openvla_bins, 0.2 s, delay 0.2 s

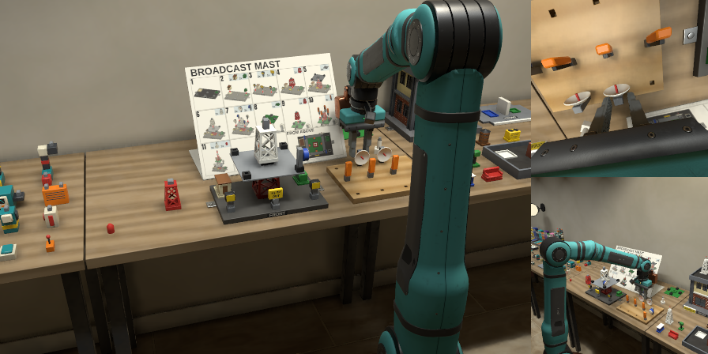R 253 -69 1484, 0 88 48, -96 14 -24, 29. Camera 707, 0 -88 -48

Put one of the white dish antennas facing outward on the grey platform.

128 128 128 128 128 128 67
